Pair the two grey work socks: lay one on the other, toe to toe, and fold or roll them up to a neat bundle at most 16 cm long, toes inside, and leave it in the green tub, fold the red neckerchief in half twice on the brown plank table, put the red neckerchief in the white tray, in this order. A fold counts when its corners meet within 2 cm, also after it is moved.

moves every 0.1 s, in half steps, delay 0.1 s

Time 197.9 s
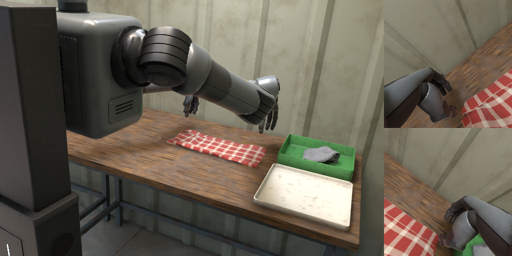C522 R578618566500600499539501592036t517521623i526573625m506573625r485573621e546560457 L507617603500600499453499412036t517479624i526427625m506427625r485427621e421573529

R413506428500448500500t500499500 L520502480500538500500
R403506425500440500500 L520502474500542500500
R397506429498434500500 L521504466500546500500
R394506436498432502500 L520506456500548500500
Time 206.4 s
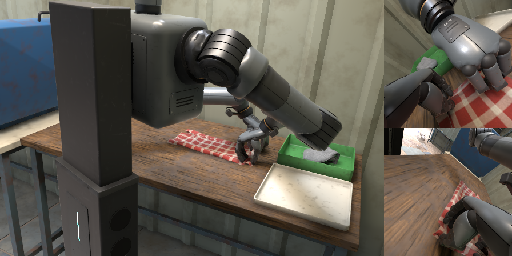C522 R560638534501600499409501542022t516520624i525559624m506558625r487554621e582568442 L573636559501600499409501541006t517465623i525442625m506443625r487443621e465583554

R490512503498498500500i500496500m500495500r500495500 L491516507t500496500m500505500r501506500
R490512503i500496500m500495500 L491514507t500495500m500506500r501506500
Ri500497500m500495500 Lt500495500i500501500m500501500r501506500
Ri500497501m500496501 L494516505t501496499i500502500m500502499r500501499
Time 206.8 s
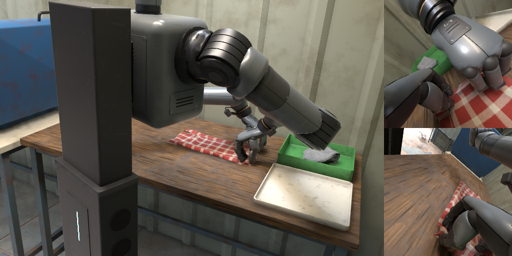C522 R558638535502600499409502542015t516520624i524553624m506551624r487548621e582569443 L572636559502600500408502540002t516462624i525440625m506446626r487450621e464583554

R500512500500500500500i500497501 Lt502484494i499510497m500507497r500501499
Ri500496500m500498500 L496516502t503474488i499516494m500511495
Rt501515498i500496499m500498499 Lt504469484i498519492m500512494
Rt502527493i499490495m500495497
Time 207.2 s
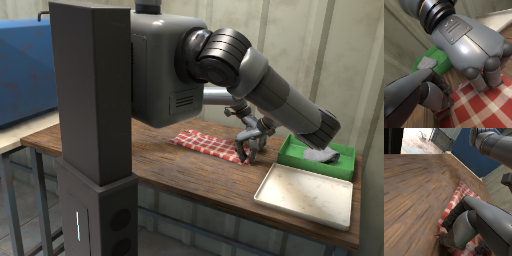C522 R558638535502600499409502541010t516521624i524549624m506547624r487548621e582569443 L572636559502600500408502540000t516460624i524442625m506446626r487451621e464583554

Rt504537487i499484492m500492495
Rt504531488 Lt505470485
L496516502
Ri499485493
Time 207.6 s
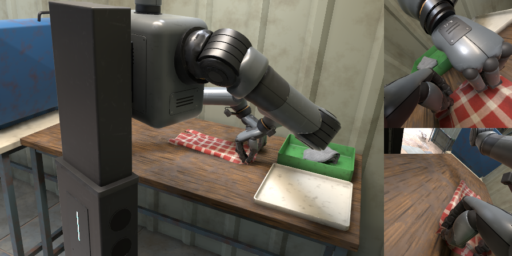C522 R558638535502600499409502541000t516531623i523546623m506546623r487548621e582569443 L572636559502600500408502540000t516460623i524443625m506445626r487451621e464583554

Rt504530488
R490494503i499484492 L489500507
R479472508t504531488 L477480512500502504500
R467446515500502500500 L464452521
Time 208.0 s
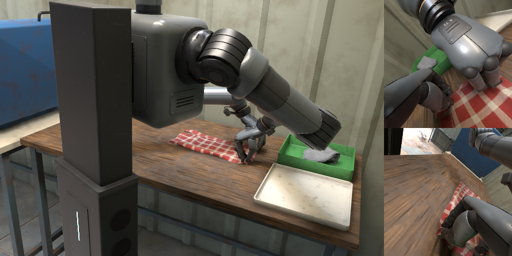C522 R557637535502600499409502541000t516531623i523546623m506546624r487548621e582569443 L571635560500600500408501540000t516459623i524443624m506445626r487451621e463583554

R454430520 L454432524502502502500
R442424524t504531488 L444426525
R437424530500502502500 L439426530500502504500
R433432534 L433430536
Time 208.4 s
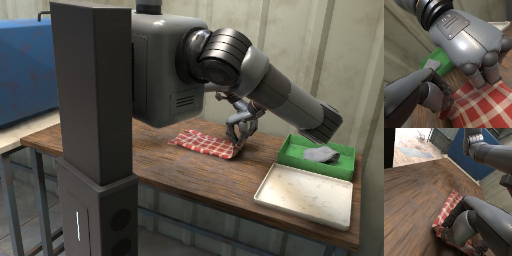C522 R547621540502600499409502542000t516532623i523547624m506547624r487548621e584566446 L560621565500600501409499541000t516458623i524443624m506445625r487451621e454582559

R427438537t504531487 L429434539
R423448537500502500500 L425446539
R421456538 L423454539500502500500
R431470533 L431468533
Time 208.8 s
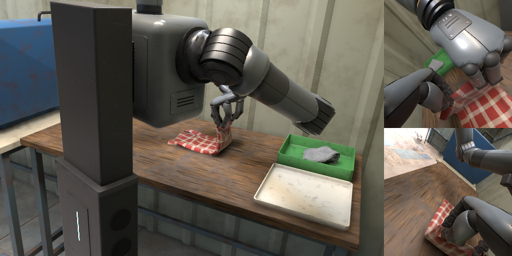C522 R532608548501600499410502544000t516532623i523547624m506547624r487548621e582564455 L545608573499600501409498542000t516458623i524443624m506445625r487451621e442578564

R446480525 L446480525
R469492515 L469490517
L489496507
R500502498 L500500500
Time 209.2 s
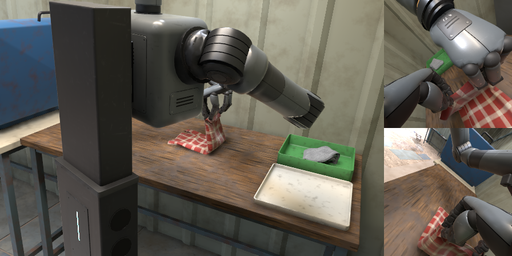C522 R522604553502600499410502544000t516532623i523547624m506547624r487548621e579563464 L535603578499600501409499542000t516458623i524443624m506445625r487451621e432576566

hold
L500502500
L498502502
L498502502
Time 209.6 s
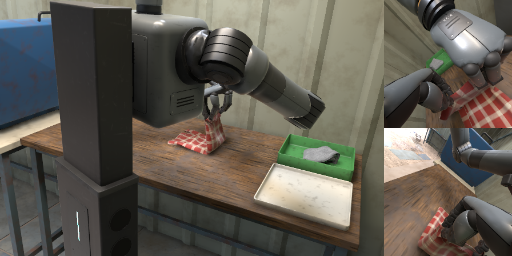C522 R522604553501600499410502544000t516532623i523547624m506547624r487548621e579563464 L536603578499600501409498542000t516458623i524443624m506445625r487451621e433575566

L498502502
L498502502
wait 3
R477512510 L477512512500502500500
R456524522500502500500 L454524522
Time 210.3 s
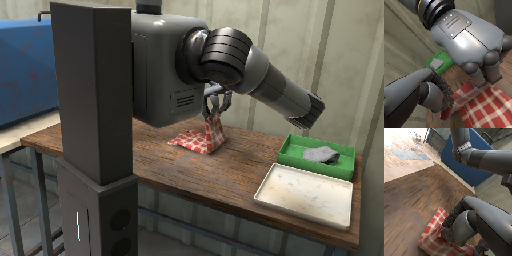C522 R522604553501600499410502544000t516532623i523547624m506547624r487548621e579563464 L535603578499600501409498542000t516458623i524443624m506445625r487451621e432575566

R439532530 L437532530498502500500
R429534533500502500500 L429534535
R429538533500504500500 L427538535500502500500
R433542532 L431542533
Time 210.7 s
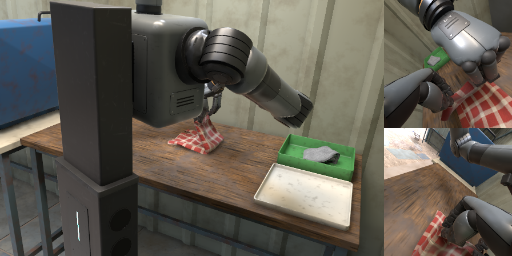C522 R511610559501600499411502545000t516532623i523547624m506547624r487548621e572566471 L524609584499600500410499544000t516458623i524443624m506445625r487451621e423575564

R435548530 L435548530500502500500
R437554530500502500500 L439552530
R439558530 L441558530
R440560528502502500500 L444558527500502502500
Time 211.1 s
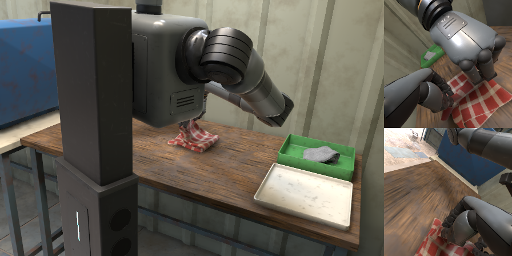C522 R497620565502600498411502546000t516532623i523547624m506547624r487548621e562569480 L509619591499600501411499545000t516458623i524443624m506445625r487451621e413574560

R450558523 L454554522
R459552518 L463546517
R469546515e467502517 L471540513
R475540510e479494516 L477534510
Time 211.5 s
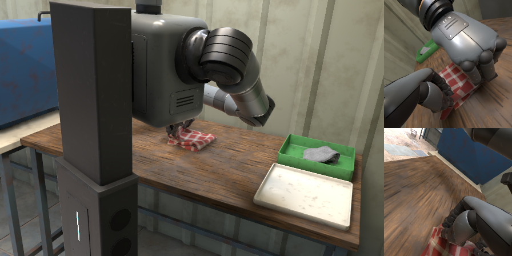C522 R486631570502600499412502547000t516532623i523547624m506547624r487548621e551572485 L499630596498600500411498546000t517458623i524443624m506445625r487451621e409575557

R487524507500502502500e491492511 L489520507
hold
R500504500
hold
